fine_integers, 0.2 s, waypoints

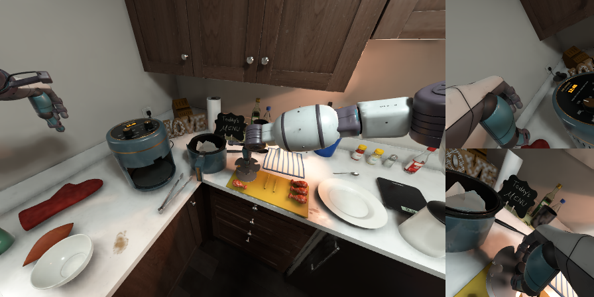R 750 -130 1018, -1 -1 -100, 98 -18 -1, 39, tips 21 28 153, 34 88 154, 9 88 154. L 599 550 1330, 22 13 -97, -82 -51 -25, 49, tips 22 -23 153, 30 -93 154, 6 -93 154. Base. Head 0 36. Camera 139 0 1546, 81 0 -59, 0 -100 0
75046,-13003,101833,24087,20114,-198,3930,2071,2815,15282,3402,8770,15423,870,8801,15397,59895,54962,133013,-25445,14202,-1843,4940,2151,-2317,15288,2968,-9306,15423,600,-9288,15449,0,0,0,6,6281

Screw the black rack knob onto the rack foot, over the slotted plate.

75064,-13072,102033,19627,24555,96,3953,2083,2809,15285,3400,8778,15421,869,8869,15396,59920,54955,133000,-25446,14172,-1826,4905,2167,-2305,15287,2964,-9313,15420,601,-9303,15496,-4,3,2,-1,6282
